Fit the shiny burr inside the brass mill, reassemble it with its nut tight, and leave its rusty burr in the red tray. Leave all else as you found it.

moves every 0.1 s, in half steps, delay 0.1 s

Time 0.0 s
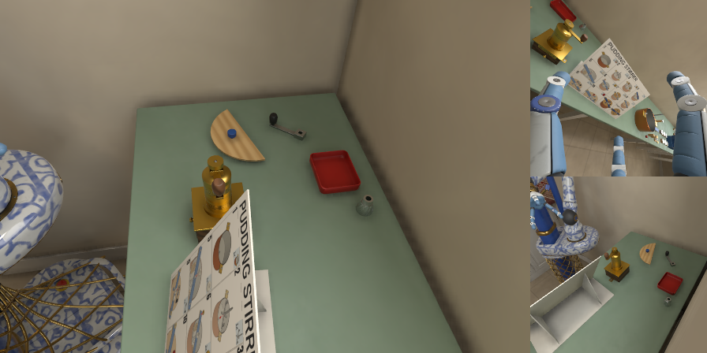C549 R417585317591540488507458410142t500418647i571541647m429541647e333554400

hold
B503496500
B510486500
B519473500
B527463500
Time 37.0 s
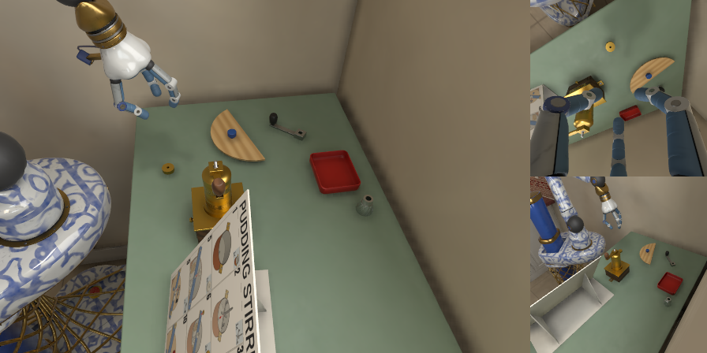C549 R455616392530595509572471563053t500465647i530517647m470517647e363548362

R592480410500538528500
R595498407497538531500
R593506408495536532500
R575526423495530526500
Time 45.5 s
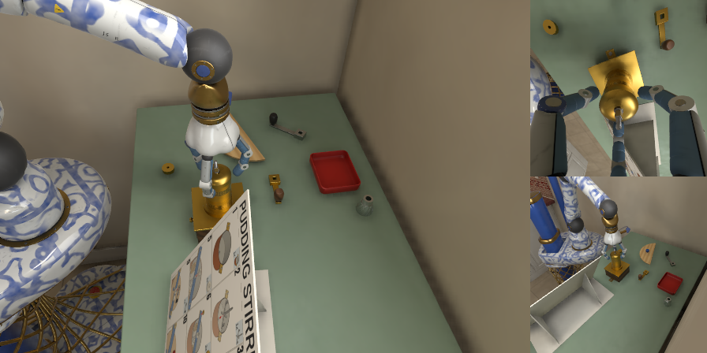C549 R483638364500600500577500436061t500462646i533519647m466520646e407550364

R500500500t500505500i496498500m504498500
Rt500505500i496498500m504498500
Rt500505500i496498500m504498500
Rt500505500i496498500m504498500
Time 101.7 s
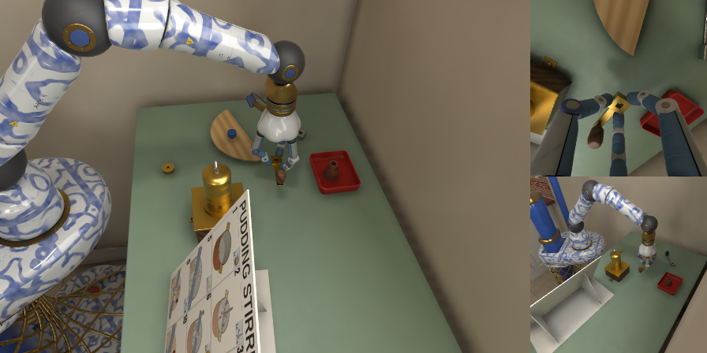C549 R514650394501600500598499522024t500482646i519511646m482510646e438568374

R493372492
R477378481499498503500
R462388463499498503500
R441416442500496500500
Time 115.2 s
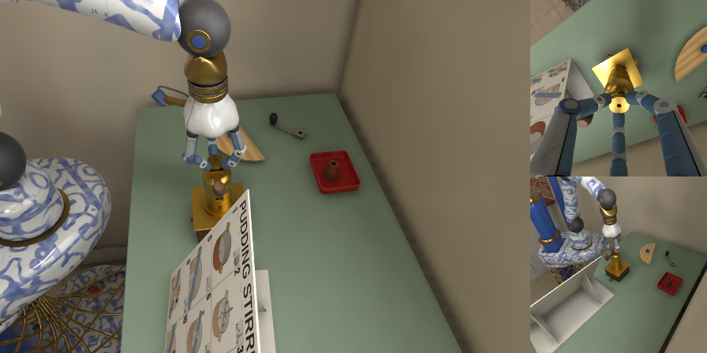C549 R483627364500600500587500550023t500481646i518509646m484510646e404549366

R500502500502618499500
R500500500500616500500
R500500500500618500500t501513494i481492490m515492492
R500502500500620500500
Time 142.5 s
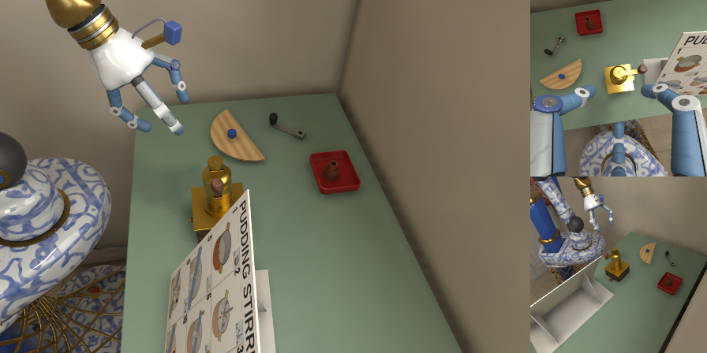C549 R466602364544590501458522412073t500456646i539522646m461523646e360551345

hold
R500500500
hold
hold
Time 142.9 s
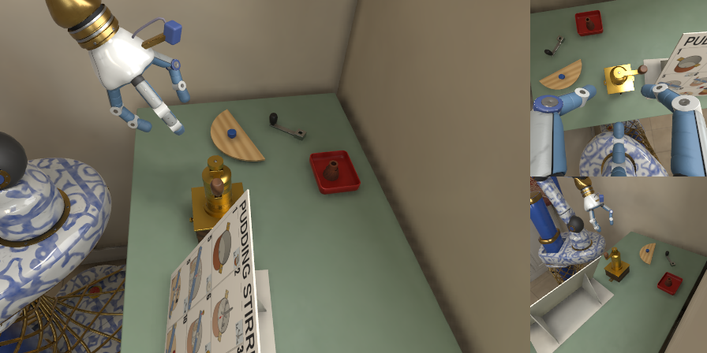C549 R466602364544590501457522412073t500456646i539522646m461523646e360551344

hold
hold
hold
hold
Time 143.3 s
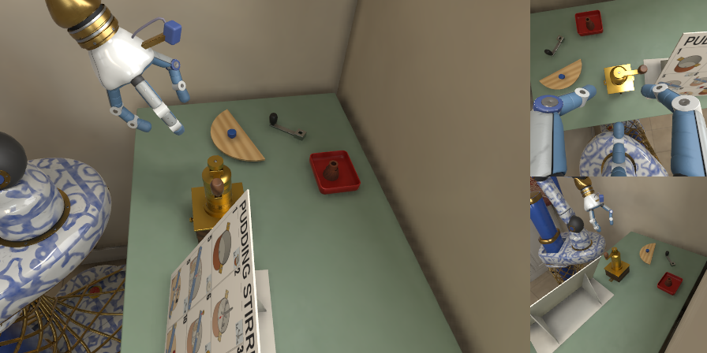C549 R466602364544590501457522412073t500456646i539522646m461523646e360551344

done
